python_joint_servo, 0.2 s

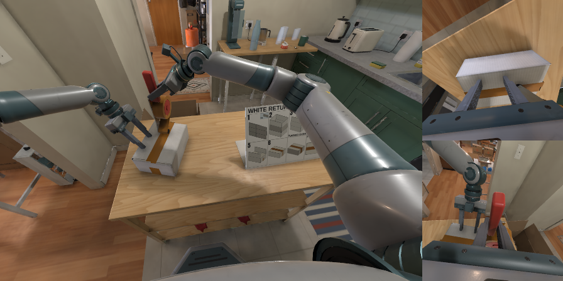R joints 85 19 -77 89 86 -47 -8, 708 150 314, 28 76 -58, 96 -27 11, 22. L joints 96 44 -112 87 120 -64 -74, 638 232 120, -11 -40 -91, 96 -26 0, 62. Torso joints 738. Base. Head -8 48. Camera 132 -11 642, 66 -9 -75, -14 -99 0
right.servo_j([1.484, 0.324, -1.348, 1.551, 1.495, -0.812, -0.147])
right.gripper.move(0.022)
left.servo_j([1.680, 0.776, -1.962, 1.512, 2.098, -1.109, -1.298])
left.gripper.move(0.062)
torso.move(0.738)
base.move(0.000, 0.000, 0.000)
head.move(-0.141, 0.839)

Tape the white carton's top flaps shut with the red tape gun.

right.servo_j([1.488, 0.326, -1.366, 1.590, 1.447, -0.807, -0.099])
right.gripper.move(0.000)
left.servo_j([1.673, 0.774, -1.967, 1.512, 2.091, -1.102, -1.302])
head.move(-0.138, 0.838)
